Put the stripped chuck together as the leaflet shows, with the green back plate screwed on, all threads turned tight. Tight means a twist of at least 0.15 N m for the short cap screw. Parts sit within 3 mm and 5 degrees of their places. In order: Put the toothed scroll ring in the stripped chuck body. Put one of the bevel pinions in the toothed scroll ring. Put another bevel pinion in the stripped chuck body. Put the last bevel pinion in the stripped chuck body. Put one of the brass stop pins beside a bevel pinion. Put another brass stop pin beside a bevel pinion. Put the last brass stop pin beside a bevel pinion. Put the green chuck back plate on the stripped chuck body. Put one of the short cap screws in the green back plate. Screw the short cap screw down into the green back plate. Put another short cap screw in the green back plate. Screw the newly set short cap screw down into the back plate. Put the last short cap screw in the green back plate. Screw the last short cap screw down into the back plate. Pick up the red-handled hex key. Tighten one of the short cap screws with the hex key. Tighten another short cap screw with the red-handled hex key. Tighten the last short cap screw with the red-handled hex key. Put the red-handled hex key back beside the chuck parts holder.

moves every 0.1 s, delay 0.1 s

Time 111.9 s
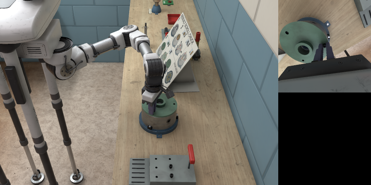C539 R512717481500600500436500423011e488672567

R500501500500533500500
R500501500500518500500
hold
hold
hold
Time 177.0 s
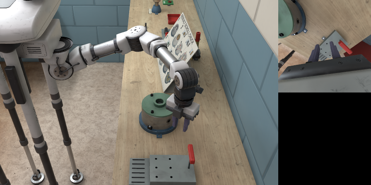C539 R539705442499600500586501450034e498652526

R519505451500464499500
R514506466500475499500
R509507480499485499500
R505505492499493499500
hold
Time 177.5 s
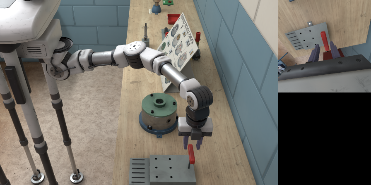C539 R546708422500600500600500498034e498655499

hold
hold
hold
R501507500
R501516500500501500500
R501528500
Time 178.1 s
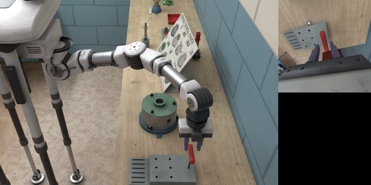C539 R546710422500600500600500498034e498656498

R501536500
R501539500
R500538500
R500530500
R500520500
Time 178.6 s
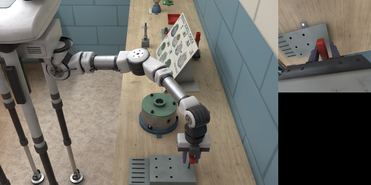C539 R547730422500600500600500497034e501666500

R500510500
hold
R500500500
R500500500500500500466
hold
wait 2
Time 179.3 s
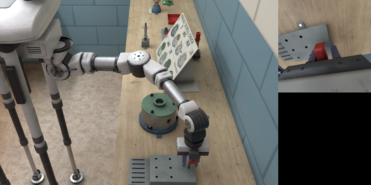C539 R547733422500600500600500497034e501667500

hold
hold
hold
hold
R500493500
R500485500500499500500
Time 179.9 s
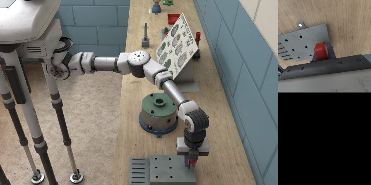C539 R547733422500600500600500497017e501667500

R499471501500494500500
R498460505500486500500
R497456519500473500500
R496460534500460500500
R495467547500452500500
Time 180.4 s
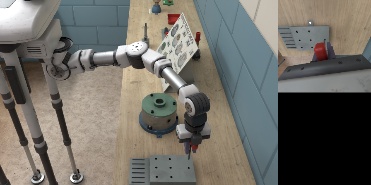C539 R546713430501600500594499535017e499655508

R493476554500448501500
R492484557500446501500e493486556
R492488557500446501500e494499556
R493491558500446501500e490498554
R493494558500446501500e487500553
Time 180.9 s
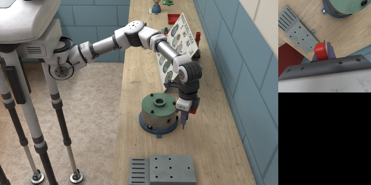C539 R542703459500600500523500597017e495648537

R493495560500446500500e483499552
R493498560500448500500e481502551
R493500556500453501500e480505546
R494502548500461501500e481502537
R496503534500473500500e485500525
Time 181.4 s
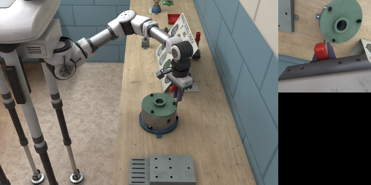C539 R538702487500600500444500583017e487649558

R498504520500484500500e490498514
R499504509e496500505
hold
R500500500500500500500
R500499499
hold
R500500500
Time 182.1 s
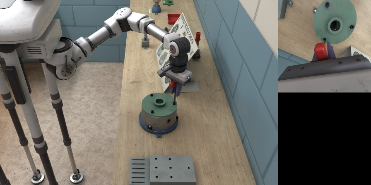C539 R537703494500600500428500569017e483649566

R499503501
R499506502
R500507501
R500507500500502500500
R500505500501511500500
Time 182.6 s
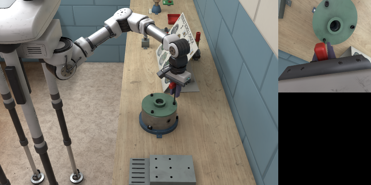C539 R537705495500600500428500570017e482650566

R500505500501523501500
R500505500500537501500
R500505501500548501500
R500505501500554501500
R500503501501555501500
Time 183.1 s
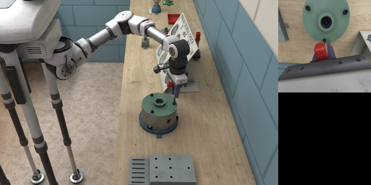C539 R537706495500600500491500600017e484655567

R500502500501554501500
R500502501501551501500
R500502501500537501500
R500502501500520500500
R500502501500512500500
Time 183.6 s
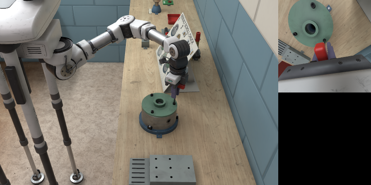C539 R538706495500600500561500579017e485659567

R500502501500510501500
R500502501501510501500
R500502501501511500500
R500502501501518500500
R500502501500525501500
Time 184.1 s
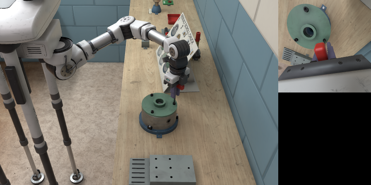C539 R538706495501600500578499563017e486660567

R500502501500529501500
R500502500501530500500
R500502500501530500500
R500502500501530501500
R500502501500529501500
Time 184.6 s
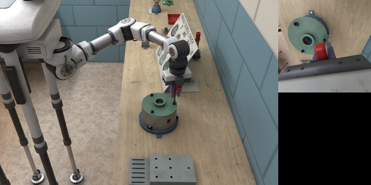C539 R538706494501600500598499519017e486662567

R500502501500529500500e500501501
R500502500500530500500e498493501
R500502500501530501500
R500502500501530501500
R500502500500530500500
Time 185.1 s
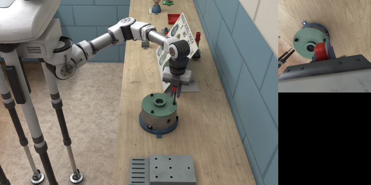C539 R538706494500600500592500460017e486661567

R500503500500530500500
R500503500500530500500
R500503500500530501500
R500503500500530501500
R500503500500530500500e499496500
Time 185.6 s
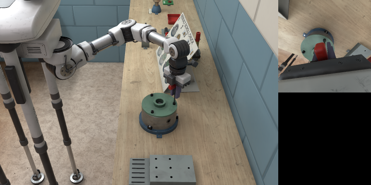C539 R538706494500600500562499422017e487664567

R500500500500499500500e500500500
hold
hold
hold
hold
R500500500500505500500e498492500
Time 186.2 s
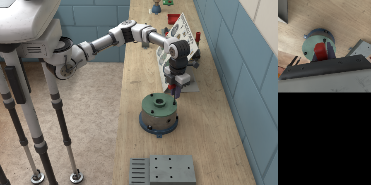C539 R538706494500600500558499419017e487664567

R500500500501511500500e497485499
R500500500501513500500
R500500500500512500500
R500500500500508500500
hold
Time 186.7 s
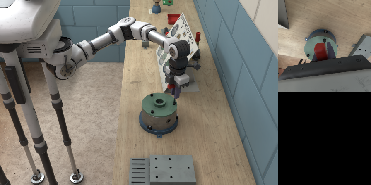C539 R538706494500600500545500411017e486661567

hold
R500497500500500500500
R500493500500494500500
R500485502500480500500
R499479505500466499500
